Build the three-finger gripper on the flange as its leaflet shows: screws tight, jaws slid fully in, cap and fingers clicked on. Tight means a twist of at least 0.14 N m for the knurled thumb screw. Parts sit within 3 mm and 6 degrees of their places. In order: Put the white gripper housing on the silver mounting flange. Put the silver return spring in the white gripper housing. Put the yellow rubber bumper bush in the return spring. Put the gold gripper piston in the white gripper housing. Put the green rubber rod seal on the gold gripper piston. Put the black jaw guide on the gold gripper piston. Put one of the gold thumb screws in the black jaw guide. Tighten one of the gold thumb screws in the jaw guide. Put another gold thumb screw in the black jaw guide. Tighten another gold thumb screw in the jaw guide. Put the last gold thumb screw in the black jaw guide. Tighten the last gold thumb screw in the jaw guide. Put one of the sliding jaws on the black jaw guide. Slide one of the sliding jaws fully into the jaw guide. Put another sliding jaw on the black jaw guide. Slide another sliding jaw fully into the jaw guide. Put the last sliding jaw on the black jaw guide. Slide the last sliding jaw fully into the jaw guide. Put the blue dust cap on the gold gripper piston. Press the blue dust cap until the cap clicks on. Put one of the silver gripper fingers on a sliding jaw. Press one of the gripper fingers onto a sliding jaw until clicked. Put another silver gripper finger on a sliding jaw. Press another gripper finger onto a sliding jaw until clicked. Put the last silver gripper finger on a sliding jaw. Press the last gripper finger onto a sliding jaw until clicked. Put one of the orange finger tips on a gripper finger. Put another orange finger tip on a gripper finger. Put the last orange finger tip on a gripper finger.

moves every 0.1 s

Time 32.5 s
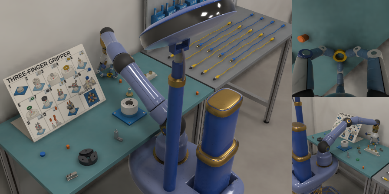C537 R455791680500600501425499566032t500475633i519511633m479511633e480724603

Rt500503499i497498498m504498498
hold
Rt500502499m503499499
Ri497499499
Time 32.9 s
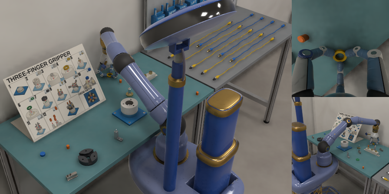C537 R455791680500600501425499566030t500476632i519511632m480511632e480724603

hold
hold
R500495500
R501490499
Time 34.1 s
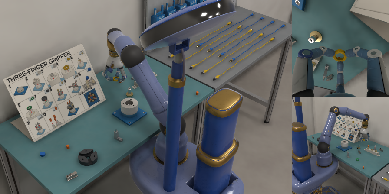C537 R467776646498600502426497567030t500476632i519511632m480512633e490696572

R520485443
R520486443
R520488443498501499500
R521491442
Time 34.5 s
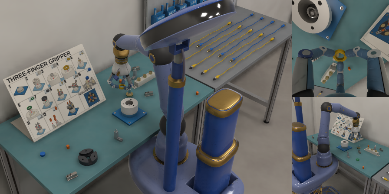C537 R476771621498600502426497568030t500476632i519511632m480512633e518684558

R521494444
R520495447
R515499458499501499500
R511504470
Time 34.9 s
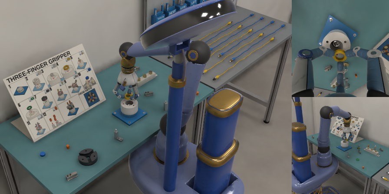C537 R483770601498600502427497568030t500476632i519511632m480512633e553686563

R506506484
R502504494
R500502499
hold
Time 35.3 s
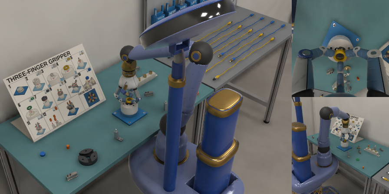C537 R484771598498600501427498568030t500476632i519511632m480512633e555687563

hold
R499504500500500497500
R499508500501500495500
R499507500501500496500
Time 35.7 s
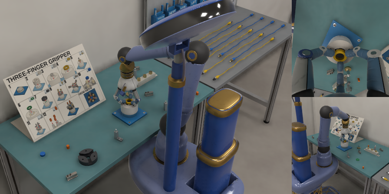C537 R484774598503600501427501568030t500476632i519511632m480512633e552686563

R500505500t500501500m503498498
hold
hold
hold
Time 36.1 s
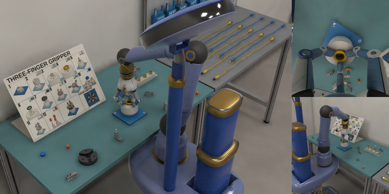C537 R484775598503600501427501568030t500476633i519511632m480511632e550685562

Ri498500499m502499499
Rt500501500i499500500m501500500
Rt500499500i501500500m499500500
Rt500498500i501501500m499501500
Rt500497500i502501500m498501500
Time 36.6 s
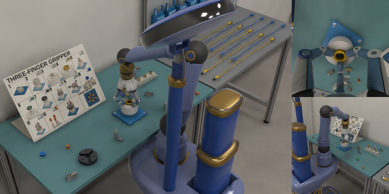C537 R484775598503600501427501568032t500475633i520511633m479512632e550685562

Rt500497500i502501500m498501500
Rt500497500i505503500m496502500
Rm497502500
hold
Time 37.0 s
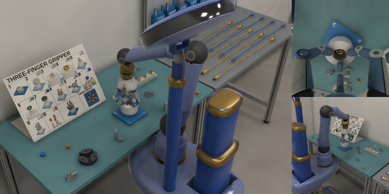C537 R484775598503600501427501568040t500471633i524514633m476513632e550685562

hold
hold
hold
R500498500
R500496502t500505500i498498500m502499500
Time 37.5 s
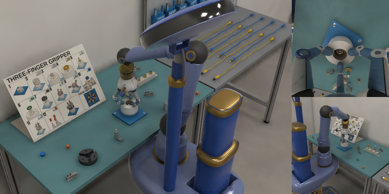C537 R484774599503600501427501568042t500471633i525515633m475514633e550685562

R500493513t500506500i496497500m504498500
R500492526500499501500i496497500m504498500
R499496543t500500499i499499499m501499499
R498501555499499501500t500501499i498499499m502499499
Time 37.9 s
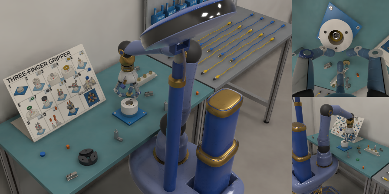C537 R484772612502600500426502567033t500476632i522512632m479512632e544684562

R498506561500499502500t500498500i499500500m501500500
R499508560501499502500t500500499i497499499m503499499
R499511547502499501500t500501499i497499499
R499514533501499501500t500501500i499500500m500499500
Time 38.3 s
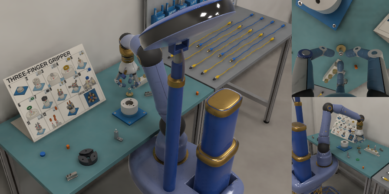C537 R483776635501600500425501566030t500476631i519511631m481511631e507687560

R501510516501499501500t500502500i499499500m501499500
R501506505t500501501i501500501m499500501
Rt500501500i498499500m501499500
R500501500t500500501i501501501m499501501
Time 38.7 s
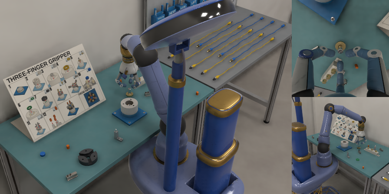C537 R483778637500600500425500566028t500477632i519511632m481511632e503689563

hold
hold
R500506499
R500513499500500501500
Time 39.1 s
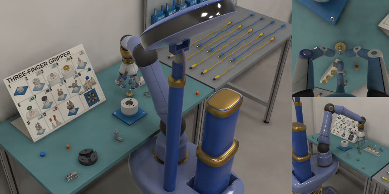C537 R483780637500600501425500566030t500477633i520512633m480512632e502689563

R500514499
R501512500
R500510500
R500507500
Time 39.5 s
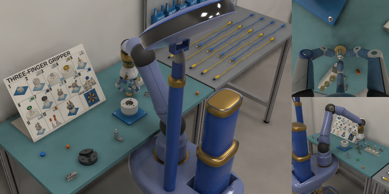C537 R483785637500600501425499566030t500477633i520512633m480512632e500690564

hold
R500501500
Rt500503500i498498500m502499500
Rt500505500i496497500m504497500
Rt500505500
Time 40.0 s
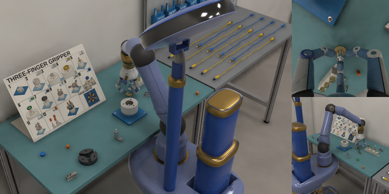C537 R483786637500600501425499566026t500480633i518510633m481511633e500690564

Rt500504500i495498500m504497500
Rt500503500i495498500m504498500
Rt500503500i496498500m504498500
Rt500504500i496497500m504498500
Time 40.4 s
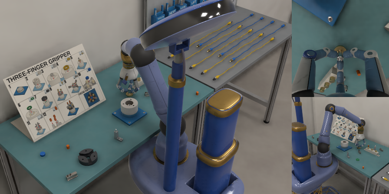C537 R483786637500600501425499566016t500484633i513508633m486508633e500690564

Rt500504500i496497500m504498500
Rt500500499i499499499m501499499
Rt500501498i497498497m504498497
Rt500504497i494497495m506496495
Rt500505497i493496495m507496495
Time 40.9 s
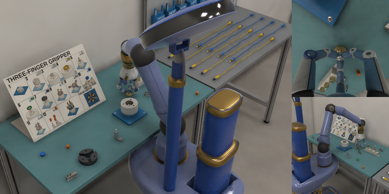C537 R483786637500600501425499566013t500485632i512507632m487507632e500690564

hold
hold
R500495500i494497496
R500490499
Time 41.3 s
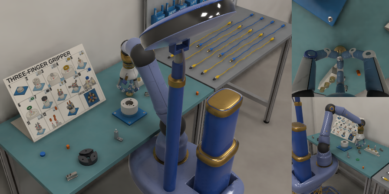C537 R483785637500600501425499566012t500486632i511506632m488507632e500690564

R501483493
R501475485
R500469473500501500500
R500468462
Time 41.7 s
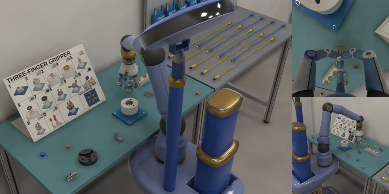C537 R483775630499600501425499566012t500486632i511506632m488507632e513685559

R501471455499501499500e596493511
R502473451498501500500e586504516
R502476450499502500500e563509507
R502484450e543509501
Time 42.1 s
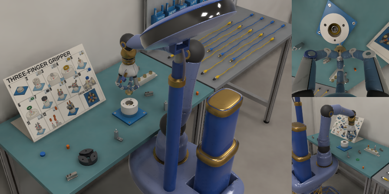C537 R484764610498600501426498567012t500486632i511506632m488507632e550685563

R502498462
R501510477
R500512489
R500507495
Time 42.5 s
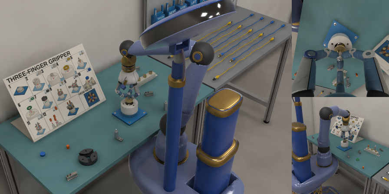C537 R484766599499600501427499568012t500486632i511506632m488507632e556687563

R500503499
hold
hold
hold
R500501500500501499500
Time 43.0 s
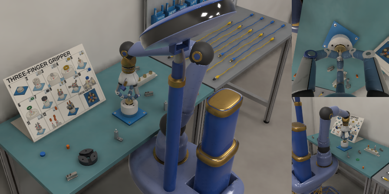C537 R484767598499600500426499568012t500486632i511506632m488507632e556687563

R500504500499501499500
R500508500
R500510500
R500510500
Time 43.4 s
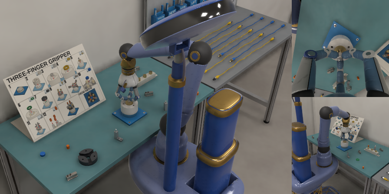C537 R484770598500600499427500568012t500486632i511506632m488507632e554686563

R500508500
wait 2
R500500500
hold
Rt500503498i496498497m505497497
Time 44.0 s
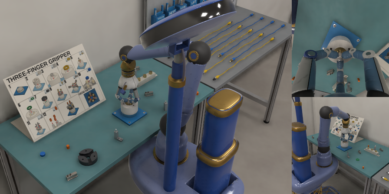C537 R484772598500600499427500568013t500485632i512507632m487507632e553686563

Rt500501499i498499499m502499499
Rt500499500i501500500m499500500
Rt500499500i501501500m499501500
Rt500498500i502501500m498501500
Rt500497500i502501500m498501500
Rt500495500i505503500m496503500
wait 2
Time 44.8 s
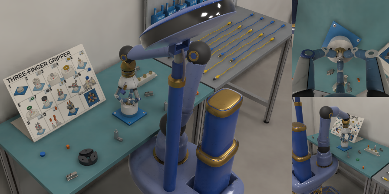C537 R484772598500600499427500568023t500480632i516509632m483510632e553686563

hold
hold
hold
R500486500i501500500
R502473501t500497500i503502500m497501500
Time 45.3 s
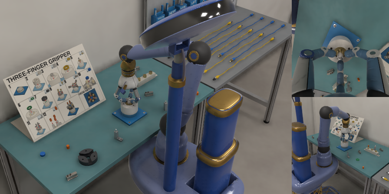C537 R484770598500600499427500568026t500479632i518510632m482510632e554686563

R511478506t500496500i504503500m496502500
R522491513e519506503
R537502521t500498500e527509503
R548509527501499500500e531512499
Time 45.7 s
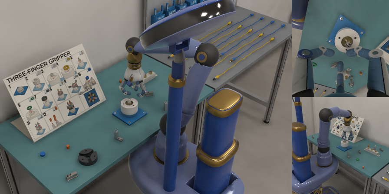C537 R493765604499600499427500568034t500475632i521513632m479512632e563689563

R553514530e530513497
R554517530501499499500e526513497
R553519530e522513497
R553521530501499499500e520512498
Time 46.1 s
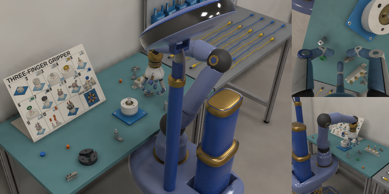C537 R516772617499600500426499567035t500475632i522513632m478512632e575695562

R552523529e518511500
R548524527501499499500e515510502
R537522521e511509504
R524518514
